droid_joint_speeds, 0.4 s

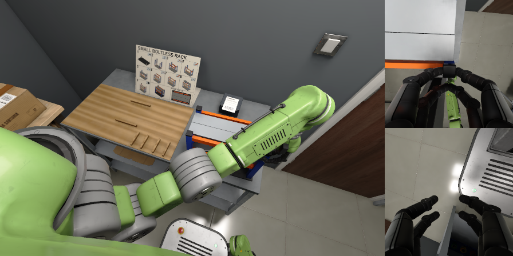R joints -20 -9 -12 53 151 45 95, 158 -221 516, -1 -21 -98, -31 93 -19, 40, tips 18 -28 147, 18 28 147, -18 28 147, -18 -28 147. L joints -43 10 83 21 119 151 -106, 431 -142 1089, -3 -1 -100, 5 -100 1, 18, tips 18 18 146, 18 -17 146, -18 -5 146, -18 4 146. Torso joints 789. Base. Head 20 55. Camera 100 23 1625, 54 20 -82, 34 -94 0

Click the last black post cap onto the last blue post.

[0.00, 0.02, -0.01, -0.03, 0.00, -0.02, 0.01, 0.68, 0.000, 0.000, 0.000, 0.000, 0.000, 0.000, 0.000, 0.000, 0.000, 0.000, 0.000, 0.000, 0.00, -0.02, -0.06, 0.03, 0.08, -0.09, 0.07, 0.97, 0.000, 0.000, 0.000, 0.000, 0.000, 0.000, 0.000, 0.000, 0.000, 0.000, 0.000, 0.000, 0.003, 0.000, 0.000, 0.000, 0.00, 0.00]
